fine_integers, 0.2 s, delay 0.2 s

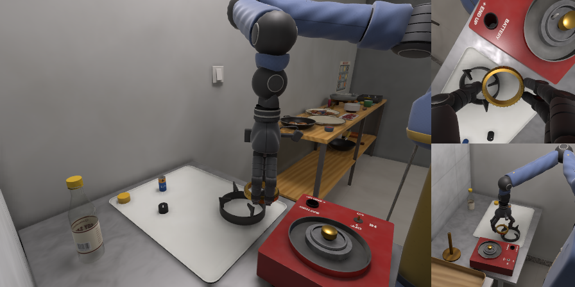R 645 -304 143, 0 0 -100, 67 74 0, 81, tips 0 -53 176, 15 50 178, -15 50 178. Base. Camera 1019 71 446, -50 -80 -33, -85 53 -1
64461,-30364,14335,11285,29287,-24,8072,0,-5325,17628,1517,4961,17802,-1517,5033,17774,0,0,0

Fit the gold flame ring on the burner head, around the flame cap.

63224,-20563,16420,11285,29343,41,6595,0,-3704,17448,1517,3603,17685,-1517,3683,17659,1,6,1
